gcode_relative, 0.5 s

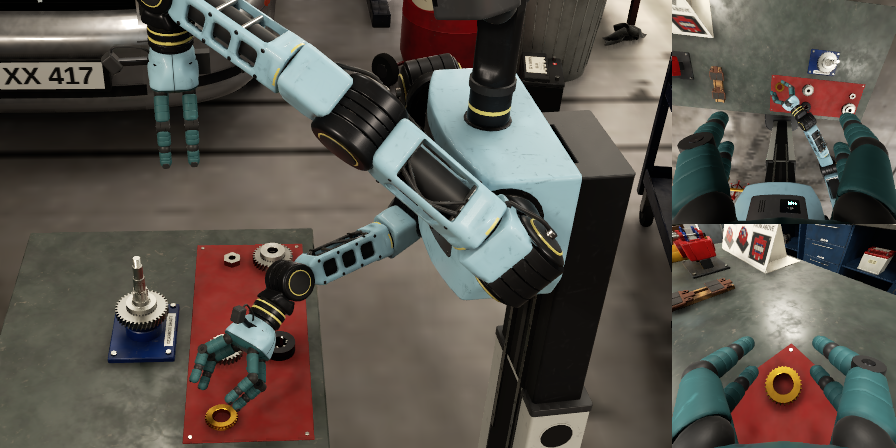R 459 8 75, 62 61 -50, 70 -71 0, 60, tips 19 -38 131, 19 38 131, -19 38 131, -19 -38 131. L 493 -18 557, 0 0 -100, 0 -100 0, 112, tips 19 66 131, 19 -66 131, -19 -66 131, -19 66 131. Base. Camera 483 1188 1278, -14 -79 -59, -99 16 3

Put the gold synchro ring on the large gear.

T1 G91 G1 X0.3 Y-0.1 Z-40.0 A0.0 B0.0 C0.0 S59.7
